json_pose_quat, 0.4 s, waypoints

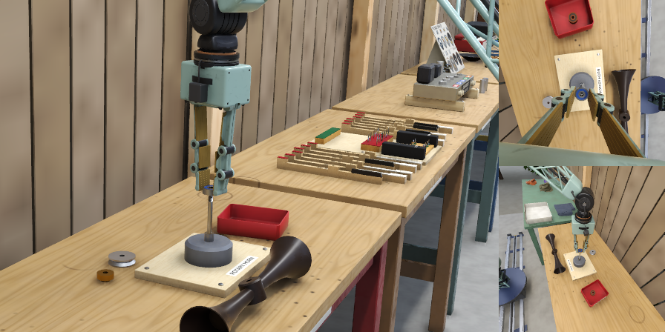R 826 -393 1048, 0 0 -100, -96 27 0, 34. Camera 145 1085 1514, 36 -90 -26, -92 -39 5
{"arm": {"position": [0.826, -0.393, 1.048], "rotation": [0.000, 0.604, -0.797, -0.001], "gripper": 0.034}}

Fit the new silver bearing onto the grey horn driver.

{"arm": {"position": [0.826, -0.392, 1.030], "rotation": [-0.001, 0.604, -0.797, -0.001], "gripper": 0.022}}
